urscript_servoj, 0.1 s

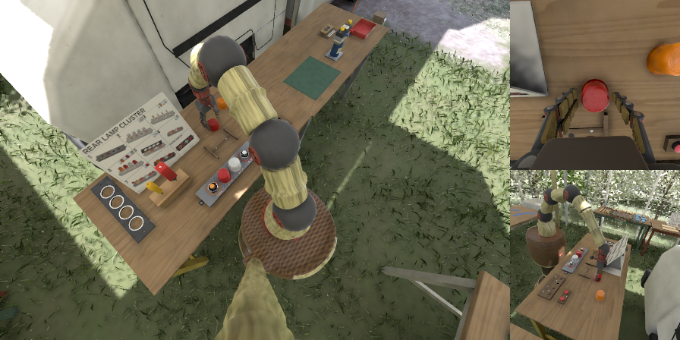R joints 4 36 27 74 0 43 -17, 695 -47 47, 0 0 -100, 23 -97 0, 74. Torso joints 270. Base. Camera 27 156 897, 31 -24 -92, -60 -80 0
servoj([0.0712, 0.6295, 0.4792, 1.2855, -0.0033, 0.7457, -0.3011])
rq_move(112)
set_torso([0.270])
set_base([0.000, 0.000, 0.0000])

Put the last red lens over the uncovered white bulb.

rq_move(154)
